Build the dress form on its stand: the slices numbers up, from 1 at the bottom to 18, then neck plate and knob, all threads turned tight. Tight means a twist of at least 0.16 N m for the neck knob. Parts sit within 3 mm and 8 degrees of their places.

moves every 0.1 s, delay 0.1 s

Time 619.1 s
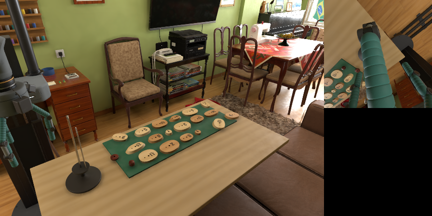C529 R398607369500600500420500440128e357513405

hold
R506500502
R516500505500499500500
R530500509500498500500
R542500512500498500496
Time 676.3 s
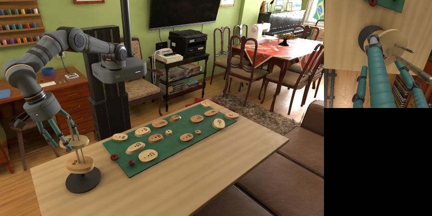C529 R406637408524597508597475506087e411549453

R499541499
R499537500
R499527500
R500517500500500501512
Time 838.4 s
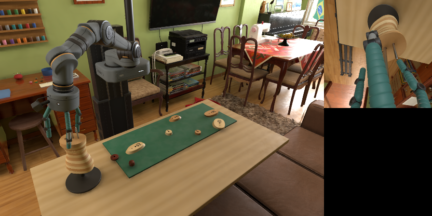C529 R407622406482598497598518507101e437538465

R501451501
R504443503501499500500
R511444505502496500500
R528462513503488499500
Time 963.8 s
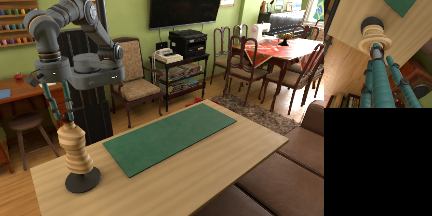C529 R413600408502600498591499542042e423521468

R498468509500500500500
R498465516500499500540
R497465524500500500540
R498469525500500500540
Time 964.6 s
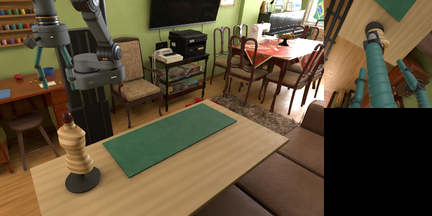C529 R412576421502600497590500543109e423510480

hold
hold
hold
hold
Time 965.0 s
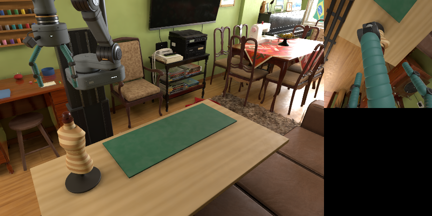C529 R411576421502600497590500543128e423511480

hold
hold
hold
hold
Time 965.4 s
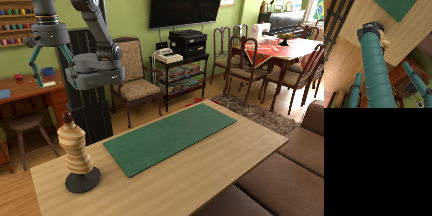C529 R411576421502600497590500543128e423511480

hold
hold
hold
hold
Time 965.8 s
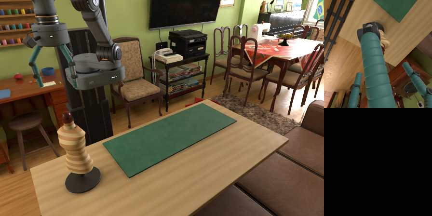C529 R411576421502600497590500543128e423511480

done
